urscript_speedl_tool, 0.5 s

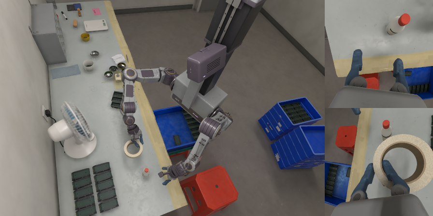R 7 1130 471, 40 77 -50, -79 1 -62, 15. L 167 1164 291, -39 92 -1, -3 -1 100, 72. Base. Camera 1296, 11 83 55, 99 -13 0

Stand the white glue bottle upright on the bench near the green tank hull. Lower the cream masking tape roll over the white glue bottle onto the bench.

speedl(in_tool([0.153, -0.013, 0.133, 0.00, 0.00, 0.00]), a=5) # right
rq_move(253) # right
speedl(in_tool([-0.075, -0.074, -0.104, 0.11, -0.28, -0.28]), a=5) # left
rq_move(0) # left
set_base([0.000, 0.000, 0.000])
